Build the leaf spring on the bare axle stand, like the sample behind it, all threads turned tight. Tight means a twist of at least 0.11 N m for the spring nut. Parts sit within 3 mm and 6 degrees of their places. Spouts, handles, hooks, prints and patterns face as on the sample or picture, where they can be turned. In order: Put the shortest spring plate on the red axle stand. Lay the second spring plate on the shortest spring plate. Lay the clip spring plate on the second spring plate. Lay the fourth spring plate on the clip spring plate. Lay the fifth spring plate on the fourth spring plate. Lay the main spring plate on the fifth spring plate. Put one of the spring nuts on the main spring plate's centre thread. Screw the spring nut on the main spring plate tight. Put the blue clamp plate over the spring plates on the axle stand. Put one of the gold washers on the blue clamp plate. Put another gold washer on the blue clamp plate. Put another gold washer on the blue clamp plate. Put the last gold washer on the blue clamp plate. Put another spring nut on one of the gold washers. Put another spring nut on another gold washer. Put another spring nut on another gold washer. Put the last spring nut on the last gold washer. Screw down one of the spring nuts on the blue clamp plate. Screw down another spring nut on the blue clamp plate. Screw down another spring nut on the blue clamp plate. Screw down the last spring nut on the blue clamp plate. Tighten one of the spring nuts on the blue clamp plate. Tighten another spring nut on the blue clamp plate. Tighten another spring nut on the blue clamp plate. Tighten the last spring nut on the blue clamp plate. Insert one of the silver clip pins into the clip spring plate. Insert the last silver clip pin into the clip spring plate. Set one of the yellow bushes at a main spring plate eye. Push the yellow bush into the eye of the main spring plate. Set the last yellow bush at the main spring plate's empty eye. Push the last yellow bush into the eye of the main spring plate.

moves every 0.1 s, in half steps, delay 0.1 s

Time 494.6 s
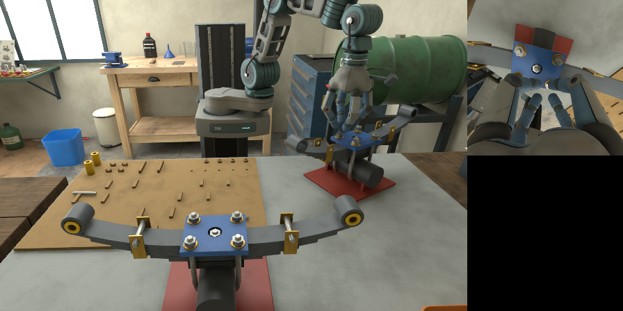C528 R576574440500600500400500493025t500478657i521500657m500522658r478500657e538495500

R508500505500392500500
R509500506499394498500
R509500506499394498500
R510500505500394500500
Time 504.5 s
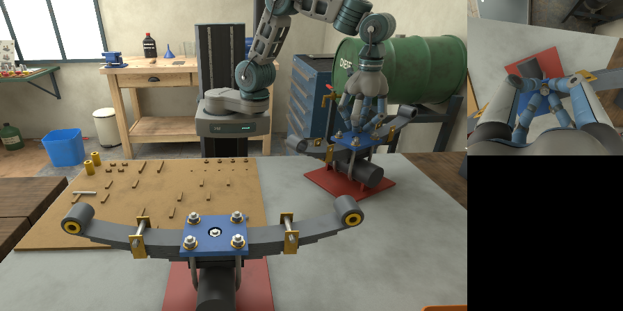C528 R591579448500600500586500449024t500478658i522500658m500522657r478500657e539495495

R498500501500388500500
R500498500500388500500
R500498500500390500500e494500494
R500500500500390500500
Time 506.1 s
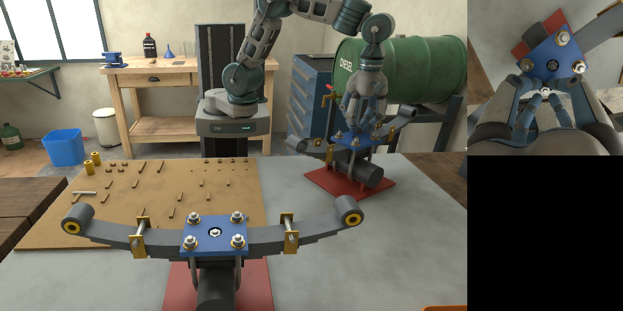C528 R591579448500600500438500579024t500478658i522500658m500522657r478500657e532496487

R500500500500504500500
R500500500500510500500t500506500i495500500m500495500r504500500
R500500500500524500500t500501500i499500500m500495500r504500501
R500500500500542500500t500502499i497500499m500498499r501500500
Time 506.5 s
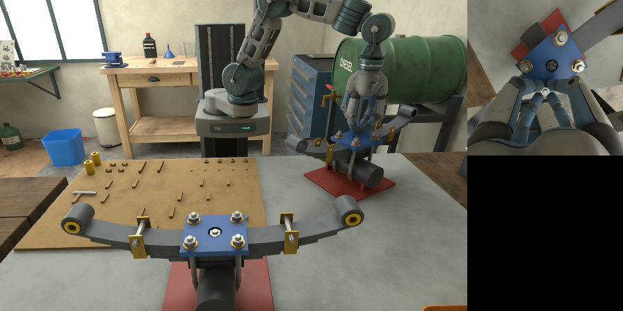C528 R591579448500600500443500582015t500483658i519500658m500517658r482500657e532496487

R498500501500572500500t500506497i491500496m500493496r506500497
R500500500500598500500t500510495i486500493m500489494r511500494
R500500500500608500500t500512494i483500491m500485492r514500492e511496517
R501500502500610500500
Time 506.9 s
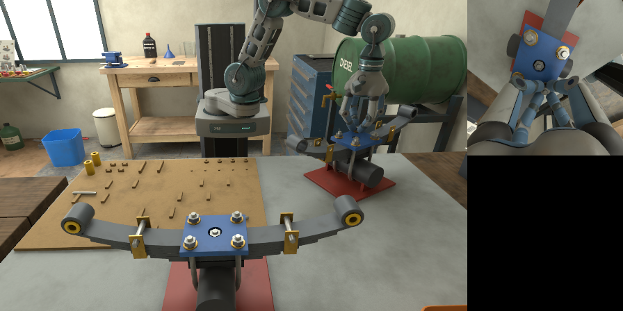C528 R591579448500600500497500600012t500485657i517500658m500516657r483500657e533496488

R499500503500610500500t500510495i485500492
R499498503500610500500
R501498502501610502500
R501500502501610502500
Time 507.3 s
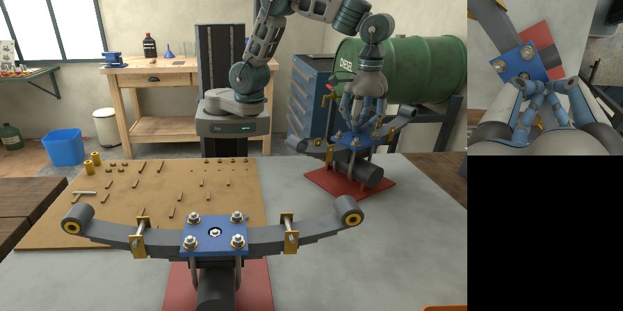C528 R590579448500600500571500570012t500485657i517500657m500516657r484500657e535495491

R501500502500610500500
R501498502500610500500
R501498502500608500500
R501500502500608500500
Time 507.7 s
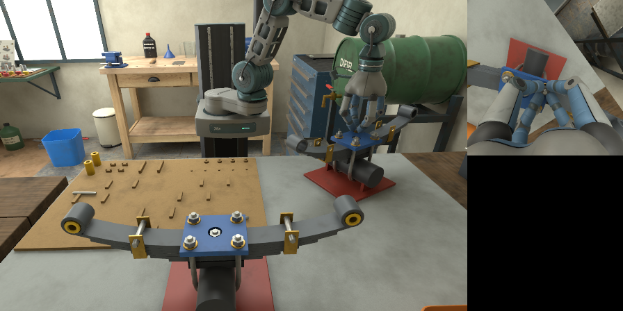C528 R590579448500600500600500496012t500485657i517500657m500516657r484500657e537495493

R501500502500610500500
R501498502500610500500
R501498502500610500500e514502515
R501500502500610500500
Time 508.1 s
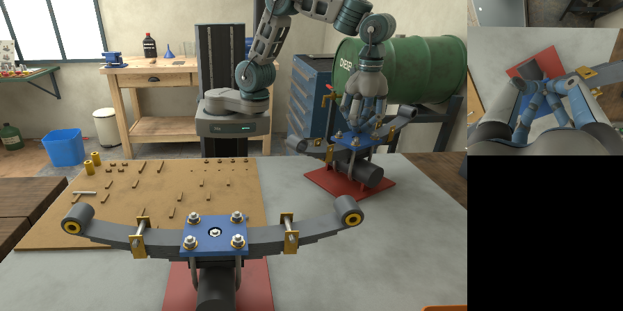C528 R590579448500600500558500418012t500485657i517500657m500516657r484500657e540495496

R501498502500610500500
R500498500500610500500
R500500500500610500500
R501500502500610500500
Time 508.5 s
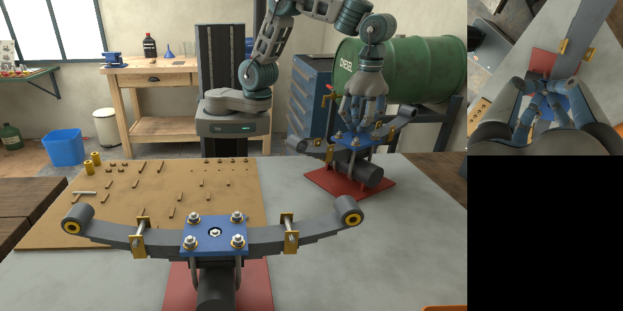C528 R590579448500600500480500402012t500485657i517500657m500516657r484500657e542496498

R501498502500610500500
R501498502500610500500
R500500500500610500500
R500500500500610500500
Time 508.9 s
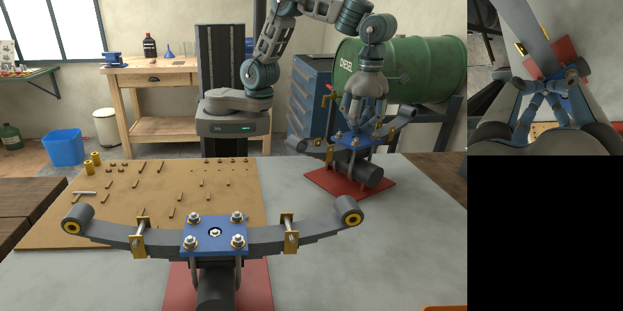C528 R590579448500600500421500439012t500485657i517500657m500516657r484500656e543496500

R500498500500610500500
R500498500500610500500
R501500502500610500500
R501500502500602500500
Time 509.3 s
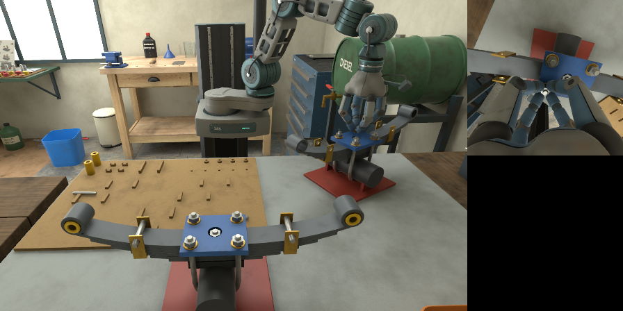C528 R591579448500600501401500516012t500485657i517500657m500516657r484500656e545497501

R501498502500564500500
R501498502500524500500
hold
hold
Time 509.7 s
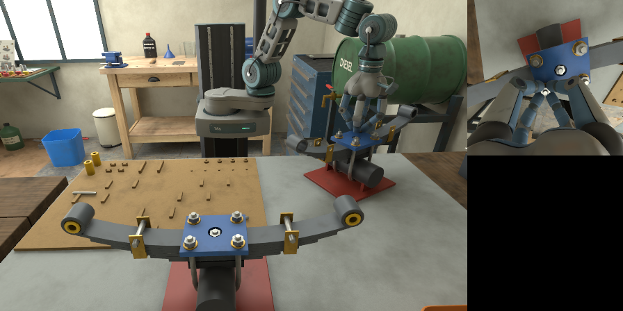C528 R591579448500600501415500553012t500485657i517500657m500516657r484500656e545497502

Rt500507496i489500494m500489494r509500495
R500498500500496500500t500502499i496500498m500496498r503500498
R500498500500492500500t500499500i501500500m500501500r499500500
R500498500500484500500t500497500i503500500m500503500r497500500
R500500500500468500500t500496500i504500500m500504500r496500500e503500505
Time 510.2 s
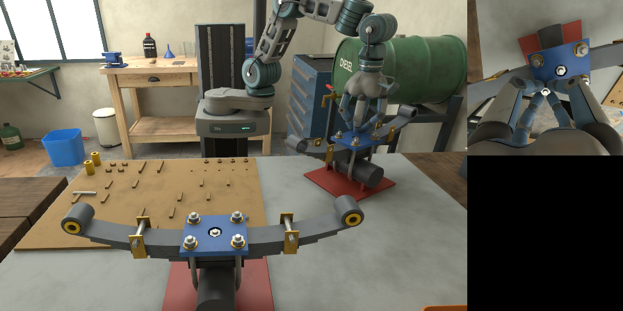C528 R591579448500600501413500550015t500484658i518500658m500517657r482500657e545497502

R498500501500450500500
R499500503500424500500t500496500
R500500500499402498500m500502500
R499500498499394498500r499500501
